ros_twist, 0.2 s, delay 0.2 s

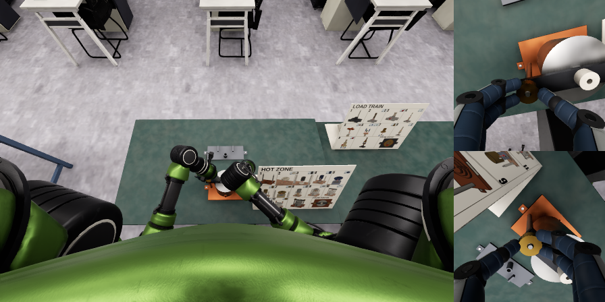R 301 -73 190, -1 0 -100, -76 65 1, 20, tips 0 -20 144, 12 17 145, -12 18 146. L 300 83 191, 1 1 -100, -31 -95 -1, 21, tips 0 19 144, 12 -19 146, -12 -19 146. Base. Head 0 66. Camera 91 0 968, 41 0 -91, 0 -100 0

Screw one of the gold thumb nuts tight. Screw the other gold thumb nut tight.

right_twist: {linear: {x: -0.005, y: 0.002, z: -0.002}, angular: {x: 0.01, y: -0.03, z: -0.02}}
right_gripper: {position: 0.006}
right_thumb: {thumb_x: 0.000, thumb_y: -0.008, thumb_z: 0.004}
right_index: {index_x: 0.000, index_y: 0.006, index_z: 0.004}
right_middle: {middle_x: 0.000, middle_y: -0.005, middle_z: -0.003}
left_twist: {linear: {x: -0.005, y: 0.001, z: 0.002}, angular: {x: 0.02, y: 0.02, z: -0.01}}
left_gripper: {position: 0.006}
left_thumb: {thumb_x: 0.000, thumb_y: 0.014, thumb_z: 0.010}
left_index: {index_x: 0.000, index_y: -0.005, index_z: 0.001}
left_middle: {middle_x: 0.000, middle_y: -0.005, middle_z: 0.005}
cmd_vel: {linear: {x: -0.002, y: -0.001}, angular: {z: 0.00}}
head: {pan: 0.00, tilt: 0.00}
